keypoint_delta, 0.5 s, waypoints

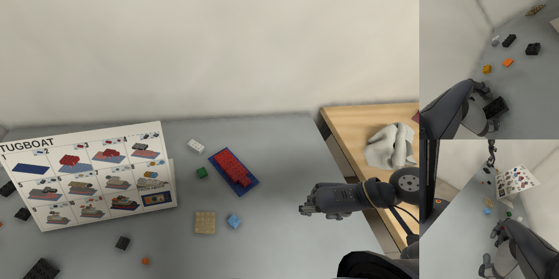R 291 553 161, 0 100 1, -99 0 14, 22, tips 17 21 106, 17 72 107, 6 43 74, -10 40 66, -21 39 59. L -683 639 3, -2 100 2, 69 3 -73, 49, tips 15 -15 124, 24 -78 125, 7 -79 125, -10 -40 66, -21 -39 59. Base. Camera 665, 0 79 61, 100 0 0

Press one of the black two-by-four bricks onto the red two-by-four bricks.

R500500500505500499496500500t500500500i500500500m500501500r500500500l500500500 L501503499495499506506500492t500495500i500504500m500504500r500500499l499500500 B500500500
